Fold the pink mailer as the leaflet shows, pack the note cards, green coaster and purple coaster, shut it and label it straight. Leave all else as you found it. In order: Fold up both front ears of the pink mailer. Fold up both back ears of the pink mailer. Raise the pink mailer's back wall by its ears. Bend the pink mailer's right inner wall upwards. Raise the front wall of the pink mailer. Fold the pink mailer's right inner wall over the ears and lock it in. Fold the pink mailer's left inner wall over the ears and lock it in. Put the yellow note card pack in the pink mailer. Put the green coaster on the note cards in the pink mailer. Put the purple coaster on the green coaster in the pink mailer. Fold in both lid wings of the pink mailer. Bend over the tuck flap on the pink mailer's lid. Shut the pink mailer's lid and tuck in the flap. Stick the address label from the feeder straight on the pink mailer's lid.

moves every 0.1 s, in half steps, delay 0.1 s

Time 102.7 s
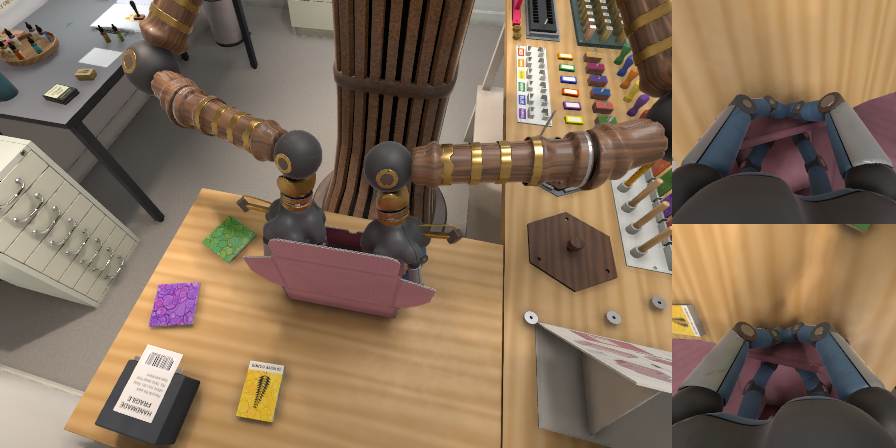C559 R465673329484595472583528548009t500490675i509499673m496519669r486508672e395605414 L522674317515592464546461420013t500515673i510504671m495483667r485495672e611587337

Rm504484490 L492520503497502481500
L493520501497502486500
L495520502
Ri467505472m504482488
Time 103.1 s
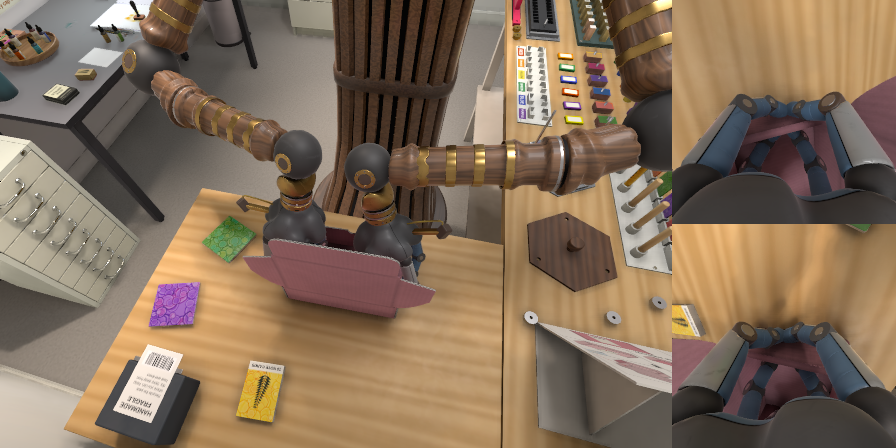C559 R465673329484595472583528548009t500490675i509499673m496519669r486508672e395605414 L522674317524589461542454422014t500517674i510506671m495483666r485495672e605587335

Rm504484490
Lm505512493
hold
L493522501502502490500
L493524501502502486500
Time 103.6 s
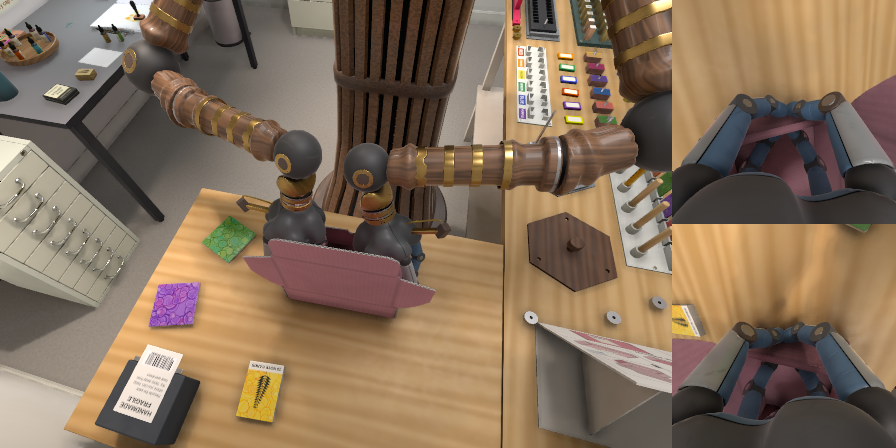C559 R465673329484595472583528548009t500490675i509499673m496519669r486508672e395606414 L522674317525589461542454422014t500517674i510506671m495483666r485495671e604587335

L493526501500502485500
Rr530481474 L493526501499504487500
hold
hold
